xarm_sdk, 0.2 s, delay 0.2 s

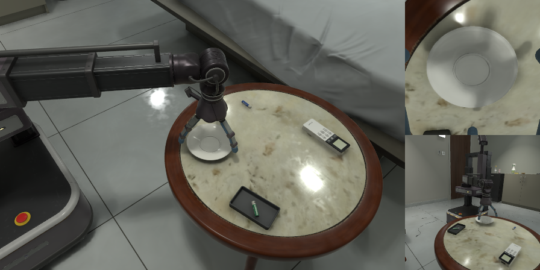R 464 622 474, 0 1 -100, 38 92 0, 142, tips 0 -92 140, 80 46 140, -80 46 140. Camera 901 212 1151, -50 43 -75, 65 76 1
arm.set_servo_cartesian([464.0, 621.7, 474.2, 179.7, -0.2, 157.5])
arm.set_gripper_position(850)
arm.move_thumb(0.0, -92.3, 140.5)
arm.move_index(80.0, 46.3, 140.4)
arm.move_middle(-79.9, 46.2, 140.3)

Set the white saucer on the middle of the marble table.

arm.set_servo_cartesian([463.8, 622.0, 437.4, 179.7, -0.2, 157.5])
arm.move_thumb(0.0, -92.6, 140.4)
arm.move_index(80.3, 46.6, 140.2)
arm.move_middle(-80.2, 46.3, 140.1)
